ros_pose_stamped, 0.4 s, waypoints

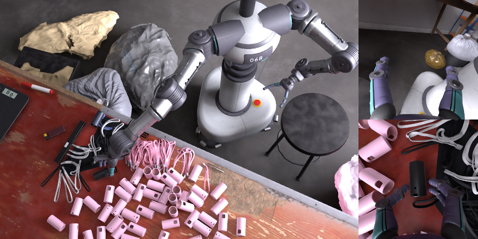R 301 -650 751, 14 -56 -82, -99 -12 -8, 30, tips 0 -20 95, 8 21 96, -8 21 96. L 184 77 592, 29 -88 -37, -91 -37 17, 83, tips 0 50 96, 8 -49 97, -8 -49 97. Camera 751 -454 2070, -38 8 -92, 32 94 -5
right_pose: {position: {x: 0.3015, y: -0.6497, z: 0.7511}, orientation: {x: 0.706, y: -0.641, z: 0.251, w: 0.169}}
right_gripper: {position: 0.0299}
right_thumb: {thumb_x: 0.0000, thumb_y: -0.0198, thumb_z: 0.0951}
right_index: {index_x: 0.0076, index_y: 0.0214, index_z: 0.0964}
right_middle: {middle_x: -0.0076, middle_y: 0.0214, middle_z: 0.0964}
left_pose: {position: {x: 0.1838, y: 0.0768, z: 0.5921}, orientation: {x: 0.713, y: -0.423, z: 0.422, w: 0.368}}
left_gripper: {position: 0.0832}
left_thumb: {thumb_x: 0.0000, thumb_y: 0.0500, thumb_z: 0.0960}
left_index: {index_x: 0.0076, index_y: -0.0494, index_z: 0.0967}
left_middle: {middle_x: -0.0076, middle_y: -0.0494, middle_z: 0.0967}

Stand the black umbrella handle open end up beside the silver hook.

right_pose: {position: {x: 0.3036, y: -0.6546, z: 0.7366}, orientation: {x: 0.706, y: -0.640, z: 0.252, w: 0.169}}
right_gripper: {position: 0.0397}
right_thumb: {thumb_x: 0.0000, thumb_y: -0.0259, thumb_z: 0.0961}
right_index: {index_x: 0.0076, index_y: 0.0259, index_z: 0.0971}
right_middle: {middle_x: -0.0076, middle_y: 0.0259, middle_z: 0.0971}
left_pose: {position: {x: 0.1838, y: 0.0768, z: 0.5919}, orientation: {x: 0.713, y: -0.423, z: 0.422, w: 0.368}}
